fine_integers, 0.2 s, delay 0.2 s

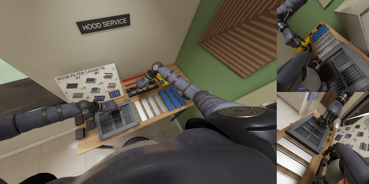R 476 -170 138, 0 0 -100, -7 100 0, 42, tips 15 8 124, 15 86 125, 6 44 74, -10 40 66, -22 39 60. L 380 66 122, 6 -7 -100, -7 99 -8, 32, tips 15 -14 124, 16 -79 125, 6 -45 63, -10 -43 56, -22 -42 51. Base. Head -18 58. Camera 116 -21 747, 50 -16 -85, -31 -95 0
47601,-16962,13801,-1142,31364,-51,4184,1483,779,12441,1482,8569,12519,630,4357,7438,-1002,4024,6639,-2159,3869,5995,37994,6597,12213,-1102,30790,-1177,3250,1526,-1438,12432,1562,-7909,12536,623,-4466,6287,-991,-4292,5585,-2188,-4217,5091,0,0,0,-3153,10128

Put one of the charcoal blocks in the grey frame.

47586,-16959,13796,-1144,31366,-39,4146,1529,771,12378,1477,8534,12496,621,4360,7483,-1009,4100,6586,-2136,3872,6007,41099,359,9927,-1299,30472,-1546,1756,1618,-2980,12230,1683,-6413,12330,625,-4471,6284,-1003,-4318,5579,-2151,-4218,5081,2,0,2,-3181,10112
